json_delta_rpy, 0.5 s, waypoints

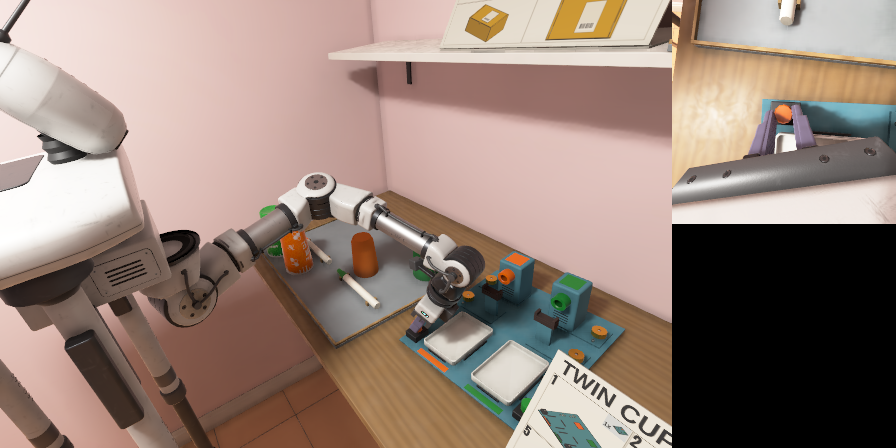R 686 -159 854, -17 44 -88, 94 35 0, 22. Base. Camera 271 -697 1508, 37 80 -48, 86 -49 -15

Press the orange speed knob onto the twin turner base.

{"arm": {"position": {"x": 0.1, "y": -1.0, "z": -12.1}, "rotation": {"roll": -0.3, "pitch": -0.1, "yaw": 0.0}, "grip": 0.00}, "base": {"forward": 0.1, "left": -0.2, "turn_left": 0.0}}
